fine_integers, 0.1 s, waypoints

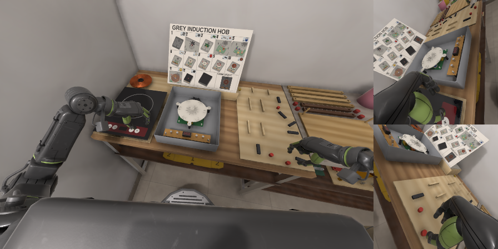R 293 -418 79, 1 0 -100, 93 38 1, 20, tips 15 23 124, 16 71 125, 7 44 74, -10 40 66, -21 39 59. L 397 222 109, 4 -1 -100, -59 81 -3, 37, tips 15 -21 124, 23 -73 125, 7 -72 125, -10 -40 66, -22 -39 60. Base. Head 3 55. Camera 92 3 554, 58 3 -82, 5 -100 0
29257,-41815,7896,17507,25987,139,1975,1529,2255,12397,1556,7094,12547,652,4367,7415,-977,4042,6558,-2112,3870,5935,39741,22223,10890,-9691,29567,-368,3683,1492,-2067,12427,2321,-7268,12540,665,-7232,12484,-1027,-4007,6577,-2172,-3877,5953,0,0,0,484,9568

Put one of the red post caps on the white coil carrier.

28542,-42991,4297,17496,26003,-18,2081,1542,2232,12395,1546,7064,12543,647,4365,7344,-981,4048,6548,-2082,3873,5935,39857,22298,10815,-9563,29617,-388,3758,1493,-2082,12403,2322,-7334,12533,668,-7238,12480,-1034,-4005,6565,-2142,-3870,5958,4,6,1,540,9553
